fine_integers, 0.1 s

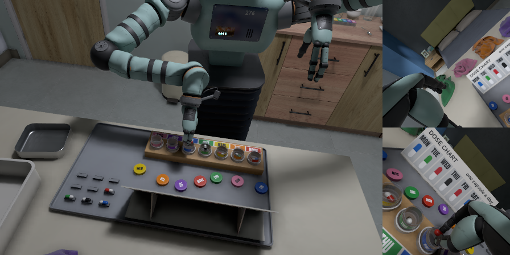R 454 -155 82, 0 0 -100, 99 -16 0, 0, tips 13 29 105, 14 48 106, 5 37 58. L 474 107 391, 0 0 -100, -100 0 0, 81, tips 13 10 103, 18 -89 104, 3 -90 105. Base. Camera 1042 -196 721, -71 5 -70, 0 100 7
45387,-15458,8238,23910,20365,-16,35,1288,2931,10496,1352,4797,10598,533,3653,5801,47386,10723,39063,22209,-22193,-18,8060,1270,1032,10331,1784,-8905,10426,344,-8954,10524,0,0,0

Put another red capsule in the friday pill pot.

45384,-15464,8236,23909,20367,-16,108,1288,2831,10496,1352,4897,10598,529,3643,5865,47400,10732,39059,22211,-22195,-27,8060,1270,1032,10331,1784,-8905,10426,344,-8954,10524,-13,-15,0
